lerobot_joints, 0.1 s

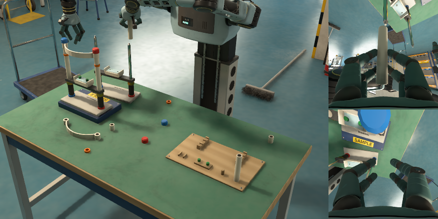R joints 115 84 -107 91 93 -98 80, 428 -500 1051, 0 0 -100, 29 -96 0, 29, tips 18 -23 131, 19 23 131, -19 23 131, -19 -22 131. L joints 117 -11 -102 74 -20 57 26, 289 -259 1148, -45 -54 -71, 77 -64 0, 16, tips 19 14 131, 19 -18 131, -19 -6 128, -19 6 128. Torso joints 727. Base. Camera 1662 934 1787, -69 -50 -52, -59 81 0
{"right_j1.pos": 115.1, "right_j2.pos": 84.0, "right_j3.pos": -107.2, "right_j4.pos": 91.2, "right_j5.pos": 92.6, "right_j6.pos": -97.6, "right_j7.pos": 80.3, "right_grip.pos": 26, "right_thumb_x.pos": 18.3, "right_thumb_y.pos": -23.1, "right_thumb_z.pos": 131.3, "right_index_x.pos": 18.6, "right_index_y.pos": 22.5, "right_index_z.pos": 130.8, "right_middle_x.pos": -18.6, "right_middle_y.pos": 22.7, "right_middle_z.pos": 131.0, "right_ring_x.pos": -18.6, "right_ring_y.pos": -22.4, "right_ring_z.pos": 130.7, "left_j1.pos": 117.5, "left_j2.pos": -10.8, "left_j3.pos": -102.0, "left_j4.pos": 74.0, "left_j5.pos": -19.5, "left_j6.pos": 57.0, "left_j7.pos": 25.6, "left_grip.pos": 14, "left_thumb_x.pos": 18.5, "left_thumb_y.pos": 14.3, "left_thumb_z.pos": 131.0, "left_index_x.pos": 18.6, "left_index_y.pos": -17.8, "left_index_z.pos": 131.1, "left_middle_x.pos": -18.6, "left_middle_y.pos": -6.3, "left_middle_z.pos": 128.0, "left_ring_x.pos": -18.6, "left_ring_y.pos": 5.8, "left_ring_z.pos": 128.1, "t1.pos": 727.2, "forward.pos": 0.0, "left.pos": 0.0, "turn_left.pos": 0.0}

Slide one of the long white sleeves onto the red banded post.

{"right_j1.pos": 115.0, "right_j2.pos": 84.0, "right_j3.pos": -107.2, "right_j4.pos": 91.2, "right_j5.pos": 92.6, "right_j6.pos": -97.5, "right_j7.pos": 80.3, "right_grip.pos": 26, "right_thumb_x.pos": 18.3, "right_thumb_y.pos": -23.1, "right_thumb_z.pos": 131.3, "right_index_x.pos": 18.6, "right_index_y.pos": 22.6, "right_index_z.pos": 130.8, "right_middle_x.pos": -18.6, "right_middle_y.pos": 23.0, "right_middle_z.pos": 131.0, "right_ring_x.pos": -18.6, "right_ring_y.pos": -22.7, "right_ring_z.pos": 130.8, "left_j1.pos": 117.3, "left_j2.pos": -11.6, "left_j3.pos": -102.5, "left_j4.pos": 74.7, "left_j5.pos": -19.7, "left_j6.pos": 53.5, "left_j7.pos": 27.3, "left_grip.pos": 1, "left_thumb_x.pos": 18.5, "left_thumb_y.pos": 3.3, "left_thumb_z.pos": 126.9, "left_index_x.pos": 18.6, "left_index_y.pos": -1.0, "left_index_z.pos": 124.3, "left_middle_x.pos": -18.6, "left_middle_y.pos": 0.3, "left_middle_z.pos": 125.0, "left_ring_x.pos": -18.6, "left_ring_y.pos": -0.9, "left_ring_z.pos": 125.2, "t1.pos": 727.2, "forward.pos": 0.0, "left.pos": 0.0, "turn_left.pos": 0.0}
